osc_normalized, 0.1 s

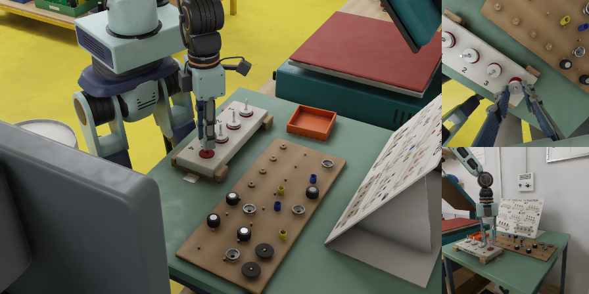R 452 -84 87, 0 0 -100, 94 -34 0, 29. Base. Camera 1208 -640 771, -62 49 -61, 63 78 -1

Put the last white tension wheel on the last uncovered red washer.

[-0.001, 0.000, -0.042, 0.000, 0.000, 0.000, 0.65, 0.000, 0.000, 0.000]
